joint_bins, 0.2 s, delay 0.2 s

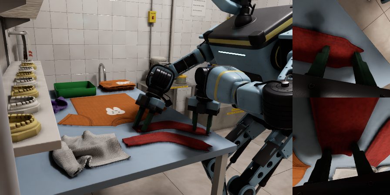R joints 90 10 -68 90 36 -81 45, 588 36 777, 47 21 -86, -41 91 0, 38. L joints 103 36 -87 130 -108 93 -46, 363 118 774, 1 1 -100, -67 75 0, 42. Torso joints 336. Base. Camera 828 797 1129, -31 -91 -28, -95 32 3

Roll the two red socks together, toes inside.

128 129 128 130 127 128 128 65 128 128 128 128 128 128 128 74 128 128 128 128
